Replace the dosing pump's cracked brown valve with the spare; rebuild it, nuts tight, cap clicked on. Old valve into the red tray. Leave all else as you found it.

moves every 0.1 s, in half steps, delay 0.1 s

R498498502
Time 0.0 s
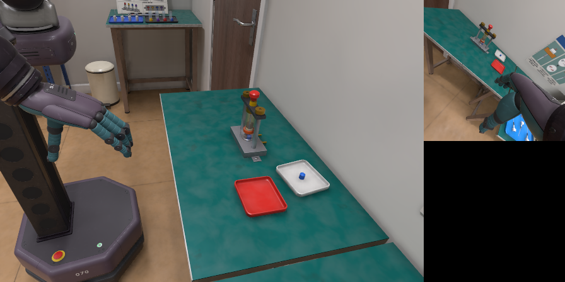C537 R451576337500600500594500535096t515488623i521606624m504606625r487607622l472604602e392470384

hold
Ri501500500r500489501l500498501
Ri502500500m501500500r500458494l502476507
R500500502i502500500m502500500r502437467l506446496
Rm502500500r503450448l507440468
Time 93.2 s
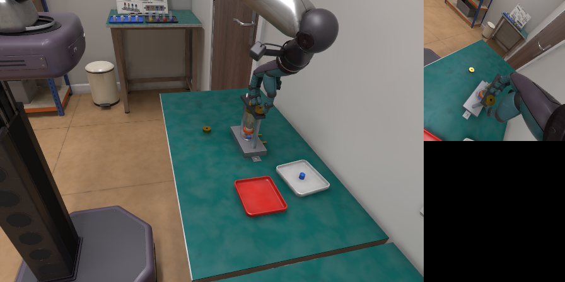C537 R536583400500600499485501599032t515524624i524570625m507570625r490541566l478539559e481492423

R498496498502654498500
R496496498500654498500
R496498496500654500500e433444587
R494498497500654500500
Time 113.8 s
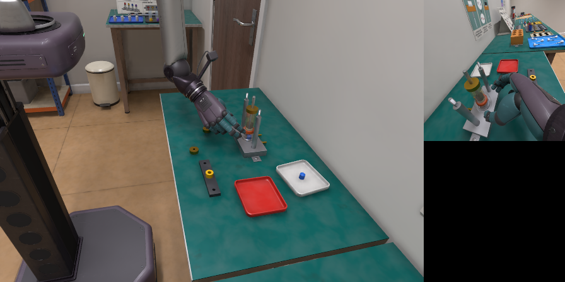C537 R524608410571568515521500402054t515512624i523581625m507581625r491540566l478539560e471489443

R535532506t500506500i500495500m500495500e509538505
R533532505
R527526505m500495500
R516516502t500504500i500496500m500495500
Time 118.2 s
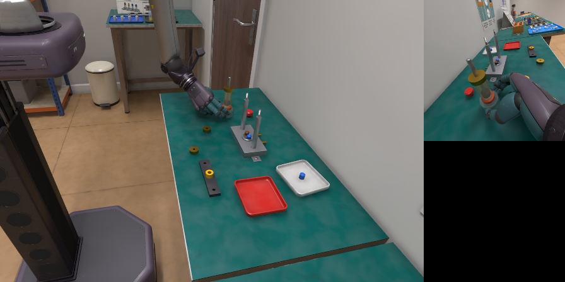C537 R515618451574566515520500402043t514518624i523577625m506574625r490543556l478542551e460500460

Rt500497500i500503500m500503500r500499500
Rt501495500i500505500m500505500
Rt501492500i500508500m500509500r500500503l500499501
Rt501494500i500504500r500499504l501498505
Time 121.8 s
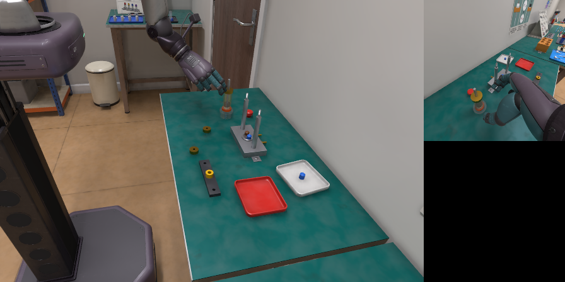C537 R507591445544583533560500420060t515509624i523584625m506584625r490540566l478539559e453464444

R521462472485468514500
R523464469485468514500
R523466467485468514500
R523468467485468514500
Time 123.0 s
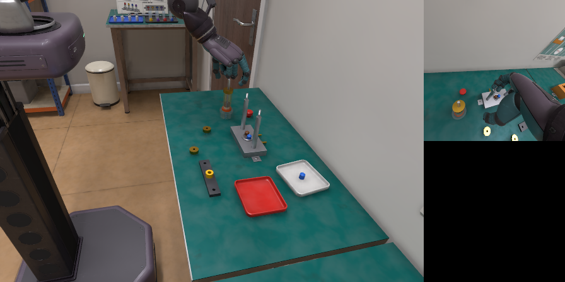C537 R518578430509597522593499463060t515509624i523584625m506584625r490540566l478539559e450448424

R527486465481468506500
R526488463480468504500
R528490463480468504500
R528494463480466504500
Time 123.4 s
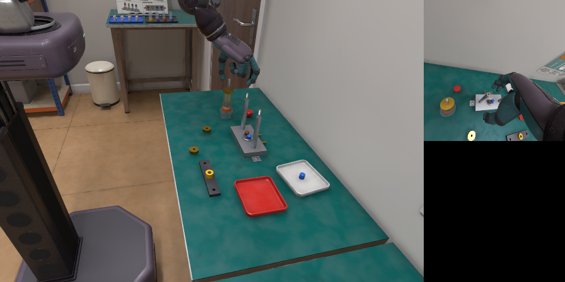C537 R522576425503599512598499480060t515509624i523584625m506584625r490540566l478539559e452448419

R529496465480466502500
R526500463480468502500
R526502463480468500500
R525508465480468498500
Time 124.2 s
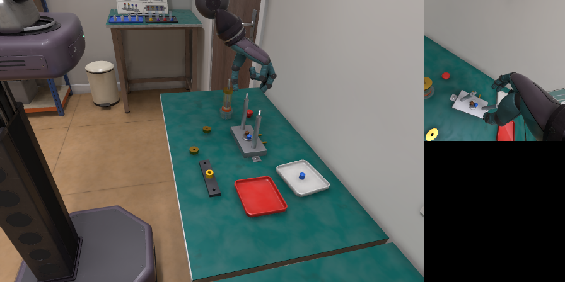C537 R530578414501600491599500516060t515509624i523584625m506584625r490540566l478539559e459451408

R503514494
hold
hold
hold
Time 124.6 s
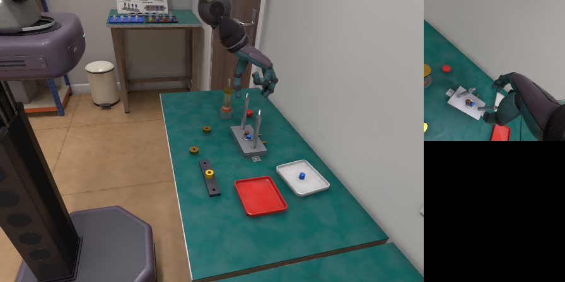C537 R531581412503599486597500524060t515509624i523584625m506584625r490540566l478539559e461452408

hold
Rt500498500i499503500m500495498
Rt500492501i497510501m499481490
Rt500484500i494517500m499464470
Rt500483498i493517498m500467456
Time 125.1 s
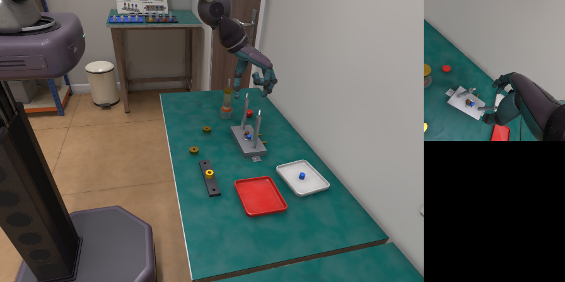C537 R531581412503599486597500524063t515503625i521592626m505570618r490540566l478539559e461452408

Rt500488497m501482463
Rt500494498
hold
Rm500500498
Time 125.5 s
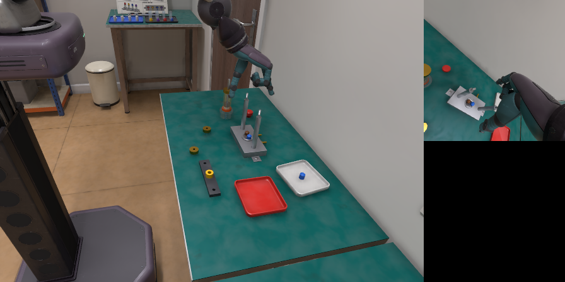C537 R531581412503599486597500524071t515488623i515605624m506544575r490540566l478539559e461452408

hold
R498500498t500508502i499496502
R500508504504500500500t500518502i499488502
R503522510508500501500i500487501
R505536512510500501500t500512500i500488500
R505546508508500501500t500510500i500490500
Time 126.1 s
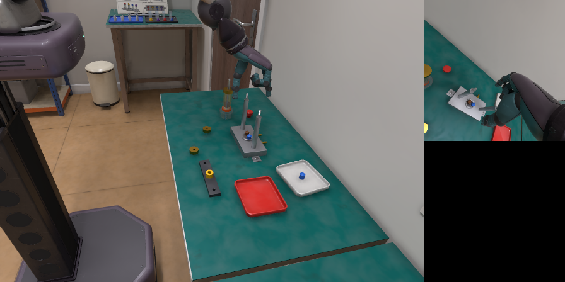C537 R531583413503599488597500524048t515505625i515592626m506544575r490540566l478539559e463454406

R502554504506500501500t500512500i500488500
R500558502t500512500i500488500
R498560500t500510500i500488500
R498558500t500508500i500488500
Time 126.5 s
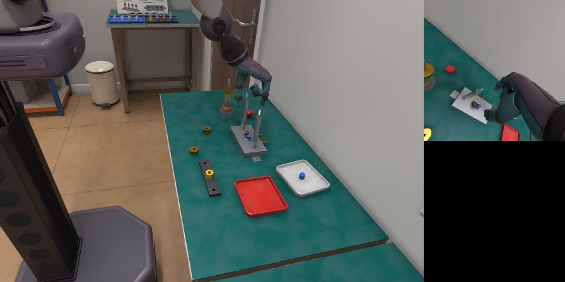C537 R532591414502600491597500524028t515518625i515577626m506544575r490540566l478539559e469461404

R498558498t500507500i500494500
R498558498t500503500i500495500
R498560498t500501499i500497499
R498560498t501505498i501492498m500500498r500500499l501501499
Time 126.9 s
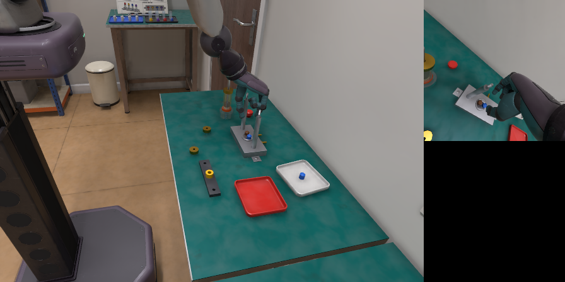C537 R532601414502600492597500524016t515525625i515569626m506544574r490540566l478539559e474468405

R498558500t500502499i500497499m500500499r500499500l501500500
R500554500t500505499i500496499m500500498r500500499l500500499
R498546500t500501501i500499501m500500501r500500501l500500501
R498536498t500501501i500499501
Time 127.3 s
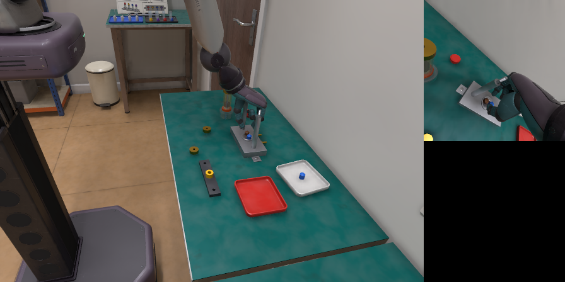C537 R532609414502600492597500524011t515528623i516564624m506544573r490540565l479539559e478474405

R498524498t500502501i500499501
R498512498t500504500i500496500m500500501
Rt500505500i500496500
Rt500504500i500495500
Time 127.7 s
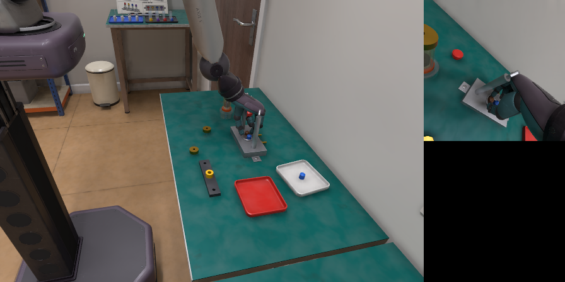C537 R532614414502600492597500524007t515531624i516562625m506544574r490540566l479539560e480478406

Rt500504500i501495500
Rt500504500i501493500
Rt500502499i501495498
Rt500506498i501492497m500500498r500500498l500500498
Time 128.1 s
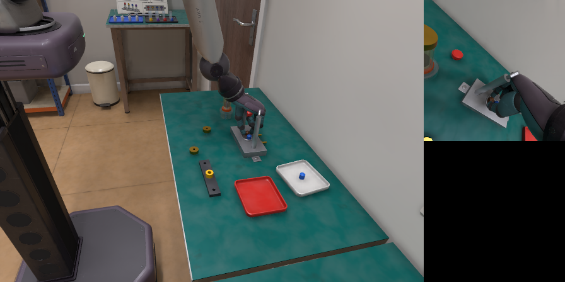C537 R532614415503600492597500524002t515534625i516560627m506543574r490540566l479539560e480478406

Rt501507497i501491496m500500497r500500497l501500497
Rm500500497r500500497
Rt501507498i501492498m500500497r500500497l501500497
Rm500500497r500500497
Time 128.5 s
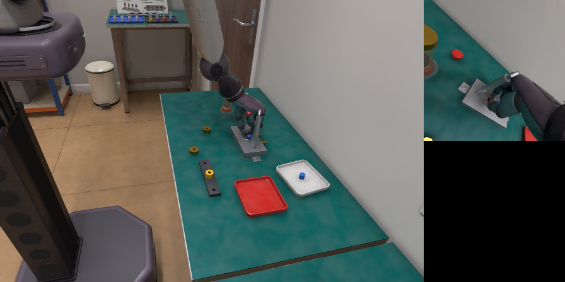C537 R532614415502600492597500524002t515535624i516559625m506544571r490540563l479539557e480478406

Rm500500497r500500497l500500498
R498494498m500500497r500500497l500500498
R498484498
R498468498m500500497r500501498l500501498
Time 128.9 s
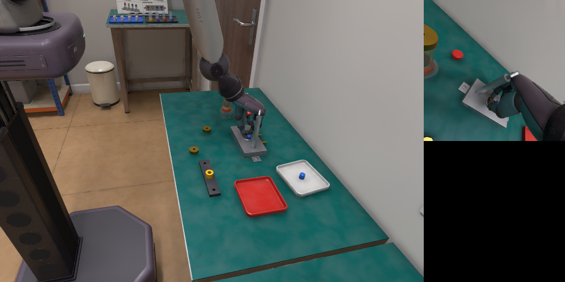C537 R532613415502600492597500524002t515535624i516559626m506544568r490540560l479539554e479477406

R498454498
R498438498
R498426498m500500499r500501499l500501499
R498414500
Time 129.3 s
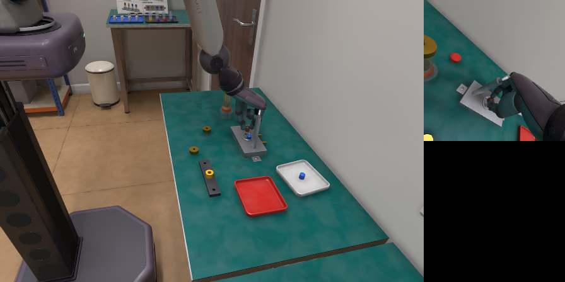C537 R532606414502600492597500524002t515535624i516559626m506544565r490541558l479540552e476470405

R498408500
R498406500
R498410498
R498418498
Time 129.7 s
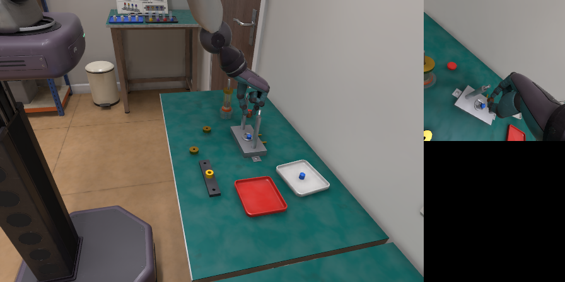C537 R532593414502600492597500524002t515535624i516559626m506544565r490542558l478541552e468459404

R498428498
R500450500
hold
hold
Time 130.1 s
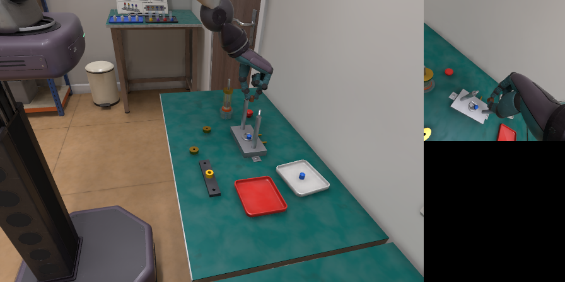C537 R532582414502600492597500524002t515535624i516559626m506544565r490542558l478541552e462453403

hold
R498496498
hold
R498496496
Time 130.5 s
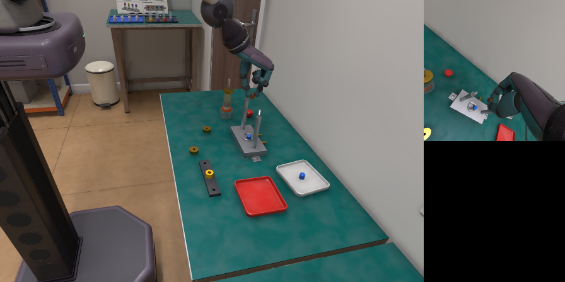C537 R532581414502600492597500524002t515535624i516559626m506544565r490542558l478541552e462453403

R499480488
R499464474
R502466438
R502486401
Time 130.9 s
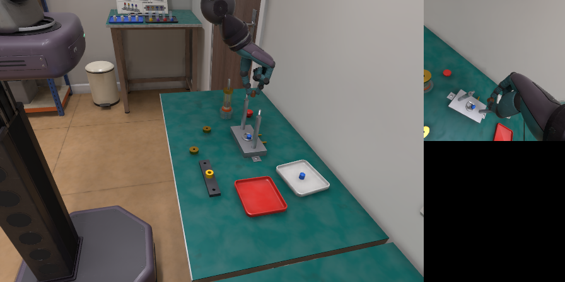C537 R532578411502600491597500524002t515535624i516559626m506544565r490542558l478541552e460450399

R505514371
R505536359
R505552357
R503562359
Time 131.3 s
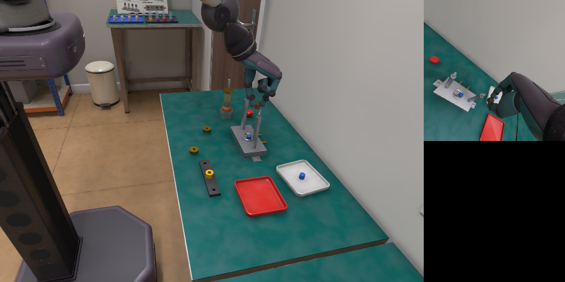C537 R533582391502600491597500524002t515535624i516559626m506544565r490542558l478541552e461454379

R504570363
R504576365
R503582371
R503584379
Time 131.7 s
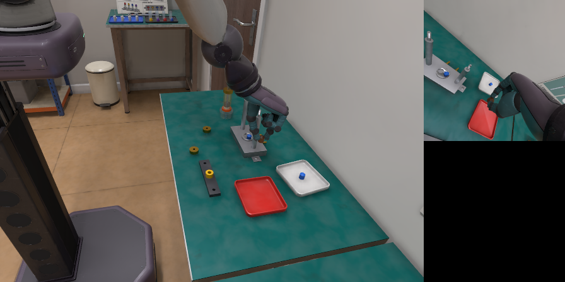C537 R535593370502600492597500524002t515535624i516559626m506544565r490542558l478541552e462466357

R500582407
R499576436
R498554466
R499530486
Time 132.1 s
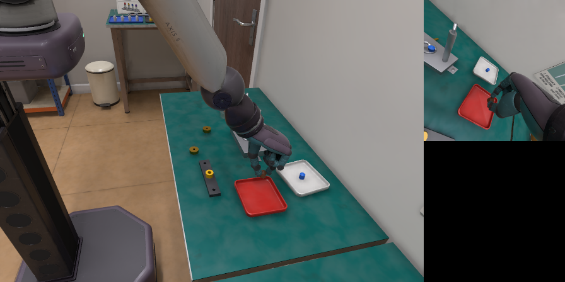C537 R535606357502600492597500524002t515535624i516559626m506544565r490542558l478541552e461480344

hold
hold
hold
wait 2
R498498502
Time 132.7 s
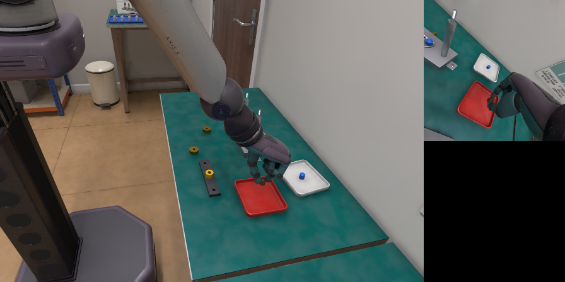C537 R535607357502600492597500524002t515535624i516559626m506544565r490542558l478541552e461481343

R498498504
hold
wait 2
R498514500
R498530500
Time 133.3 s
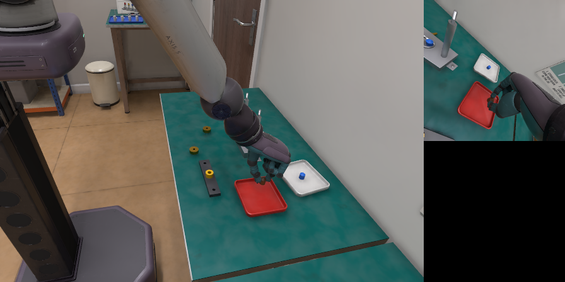C537 R535607357502600492597500524002t515535624i516559626m506544565r490542558l478541552e462481343

R498544500
R498548502
R498544502
R496536502t501505499i501494498r500501500
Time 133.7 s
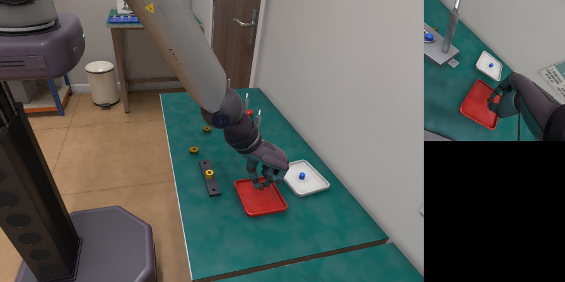C537 R535614357502600492597500524002t515535624i516559626m506544565r490542558l478541552e464487343

R498522500t500502500i500498500r500501500
Rt500499500i500501500r500499500
Rt500497500i500503500r500499500
Rt500495499i499505499
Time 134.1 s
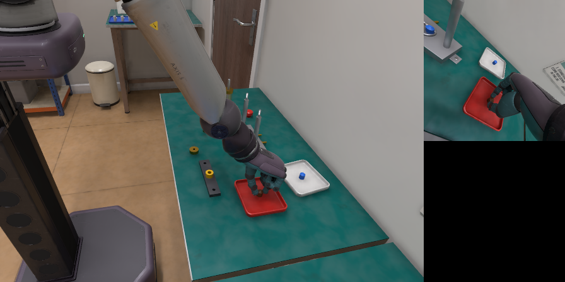C537 R535617357502600492597500524004t515533625i516560626m506544565r490541558l478541552e465489343

Rt500492499i499509499m500499503r500500503l500499502
Rt500495500i499506500m500498504r500500504l501498505
Ri500503500m500500507r500499503
Rr500500502
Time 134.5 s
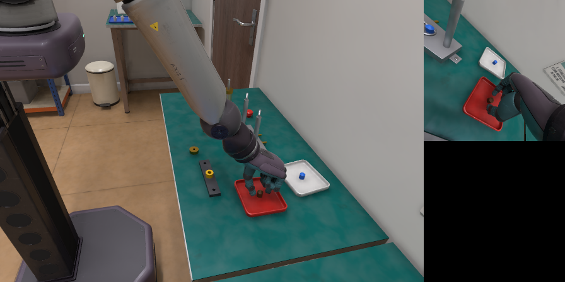C537 R535617357502600492597500524014t515526624i515568625m507543568r490541561l479539555e465489343

Rr500500502l500500502
R498494502t500502500i500499500m500500503r500500504l500500503
R498472502t501506499i501494499m500500501r500500502l500500501
R502448504t500500501i500499500m500500501r500499503l500500502
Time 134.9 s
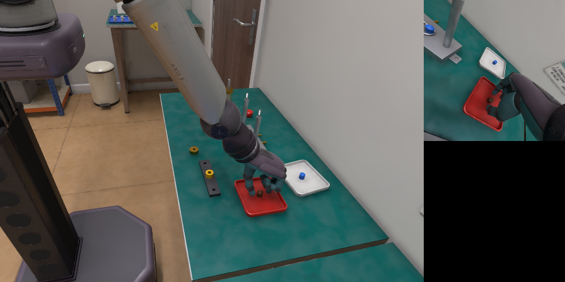C537 R535617357502600492597500524013t515527624i515567625m507543573r491541564l479539558e465488343

R526430517t500499500
R556426536
R590442557
R612464569
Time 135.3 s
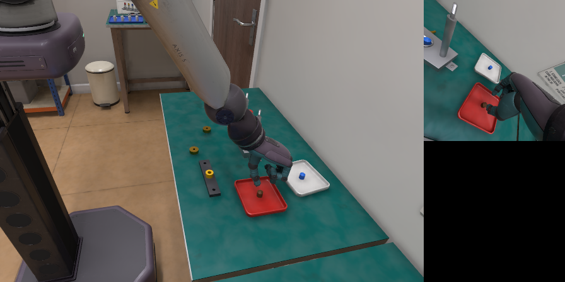C537 R538609359502600492597500524012t515527624i515566625m507543574r491540566l479539560e464483345

R622490574
R618510572
R592530557
R560544540
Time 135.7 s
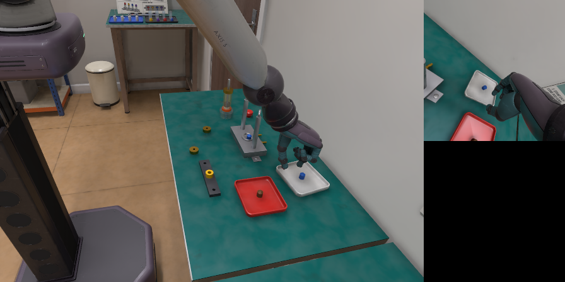C537 R559606371502600492597500524013t515527624i515566625m507543574r491540566l479539560e476489359

R530538521
hold
R504508504
hold
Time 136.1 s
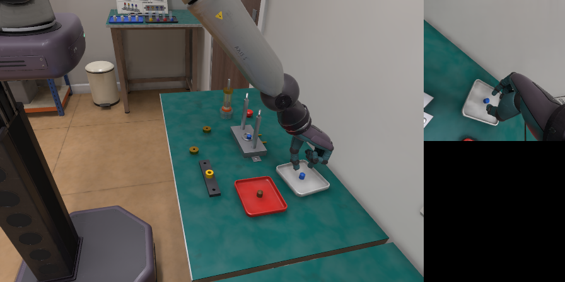C537 R565612374502600492597500524013t515527624i515566625m507543574r491540566l479539560e479494362

hold
hold
R498506498
R500514498
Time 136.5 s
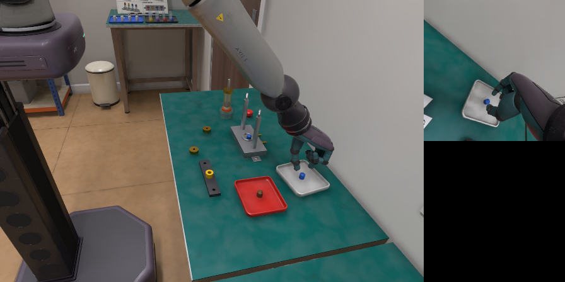C537 R565612375502600492597500524013t515527624i515566625m507543574r491540566l479539560e479495362

R500524496
R500528498t500504500i500495500
R500528498
R500522500t500504500i500495500
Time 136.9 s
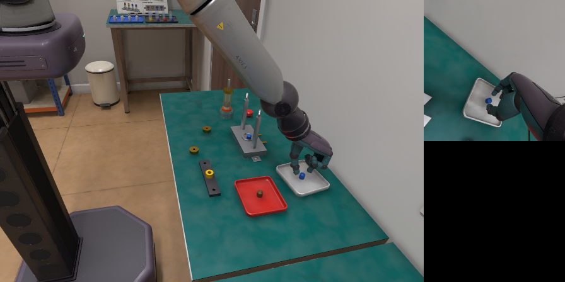C537 R565616374502600492597500524010t515529624i515564625m507543574r491540566l479539560e479497361

R498514500t500503500i501495500
Rt500503500i501495500
R498502500t500503500i501495500
Rt500499500i500498499
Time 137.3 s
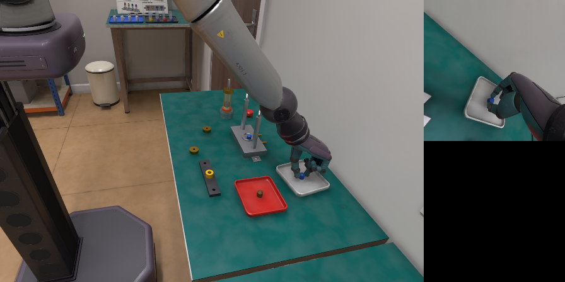C537 R565618374502600492597500524004t515532624i516559626m507543574r491540566l479539560e480500361

Rt500504499i500495498r499501499l500500499
Rt500508498i501491497m500500497r500500497l501500497
Ri501492498r500500497
Rt501508498m500500497r500500497l501501497
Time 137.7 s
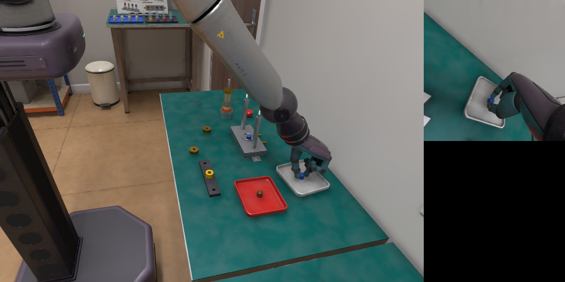C537 R565618374502600492597500524002t515533624i516557625m507544572r490540564l479539557e480500361

Rm500500497r500500497l501500497
Ri501492497m500500497r500500497l500500498
R498498500m500500497r500500497l500500498
R498490500
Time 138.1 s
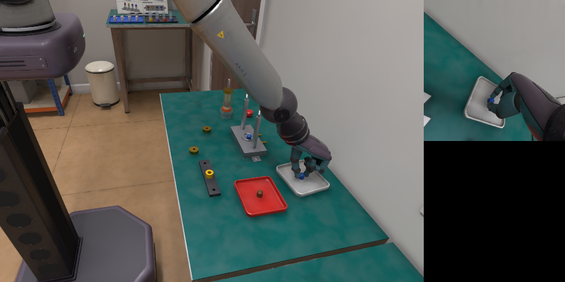C537 R565618374502600492597500524002t515533624i516557625m507544569r490540561l479539555e480500361

R498482500m500500497r500501497l500501498
R498468500
R498462500
R498466500m500500497r499501498l500501498
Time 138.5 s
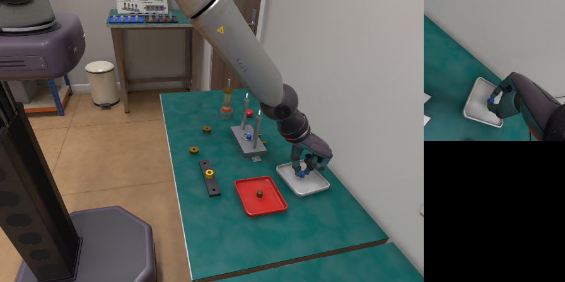C537 R565615374502600492597500524002t515533624i516557625m507544566r491541558l479540553e479499361

hold
hold
Rm500501499r500502499
hold
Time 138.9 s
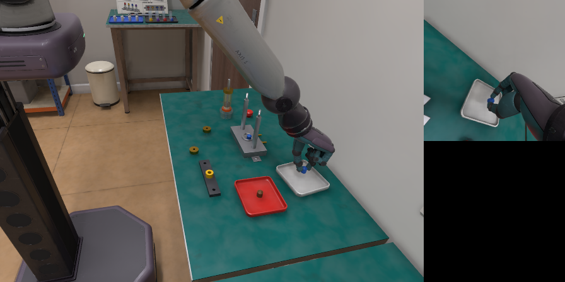C537 R565612374502600492597500524003t515533624i516557625m507545563r490542556l478541551e479495361

hold
R494478505
R491456511
R480430524
R466414540
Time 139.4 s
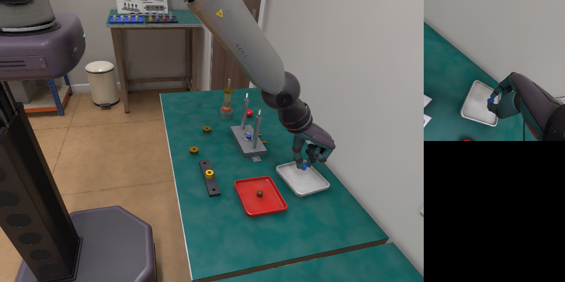C537 R565609375502600492597500524003t515533624i516557625m507545562r490543556l478541551e478493362

R450406560
R437404575
R429408588
R423414594
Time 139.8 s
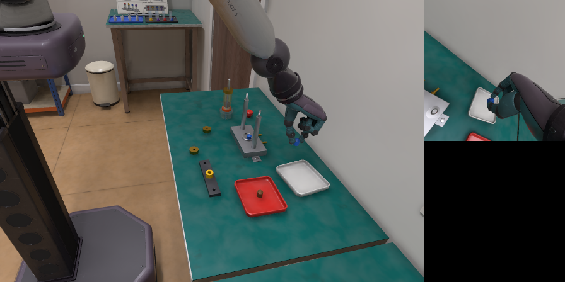C537 R556593386503600492597499524003t515533624i516557625m507545562r490543556l478541551e474472373

R418424601
R416432603
R414442603
R416456601
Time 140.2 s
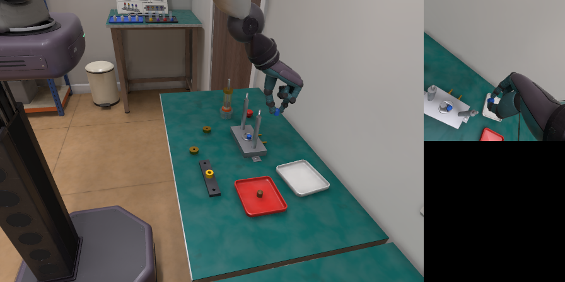C537 R544582402503600492597499524003t515533624i516557625m507545562r490543556l478541551e466457390

R427480588
R441508570
R460534544
R478554522
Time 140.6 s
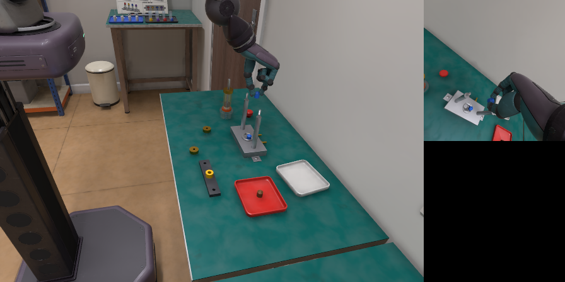C537 R534580413502600492597500524003t515533624i516557625m507545562r490543556l478541551e462453401

R491566507
R496574502
R498576500
R498576498
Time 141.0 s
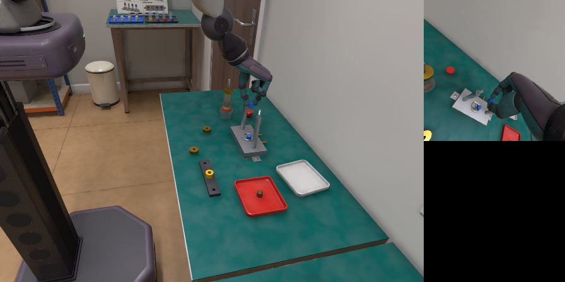C537 R533590415502600492597500524003t515533624i516557625m507545562r490543556l478541551e467458407

R498576498
R500574498
R498570498
R498562498
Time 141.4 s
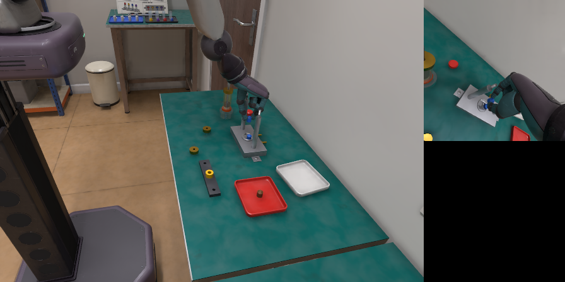C537 R533604415502600492597500524003t515533624i516557625m507545562r490543556l478541551e475470409

R498550500t501509497i501493498
R498538500
hold
R498510498
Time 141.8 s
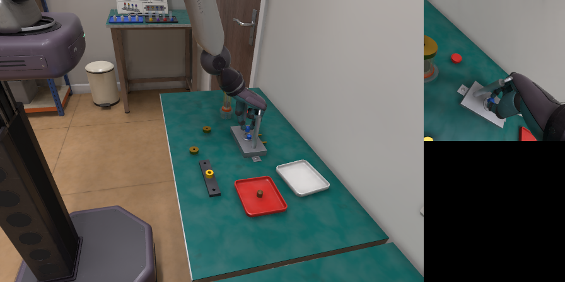C537 R533611415502600492597500524002t515534624i516558626m507545562r490543556l478541551e478475410

hold
R498500498
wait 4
R500500496
hold
hold
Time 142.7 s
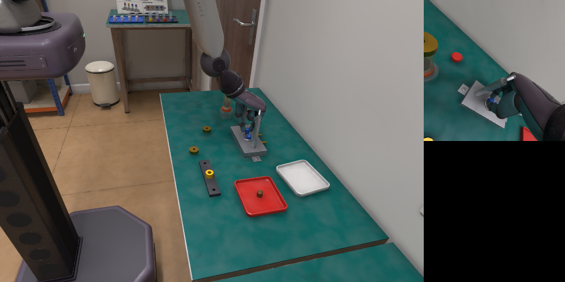C537 R533611415502600492597500524002t515534624i516558626m507545562r490543556l478541551e478476409

hold
hold
R498500498e499502512
R498502498e501504512
R498504498t500507498i501491497e501506512
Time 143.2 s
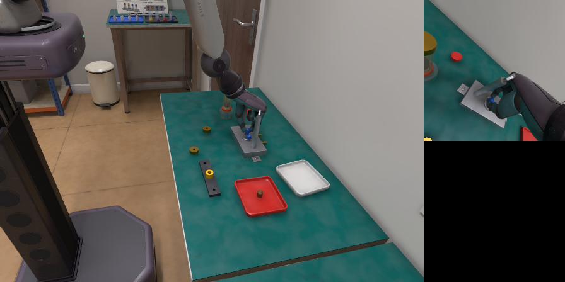C537 R533612415502600492597500524002t515534624i516558626m507545562r490543556l478541551e478476410

R498506498e503508506
R498508500e504510504
R498508500e504510502
Re504508500
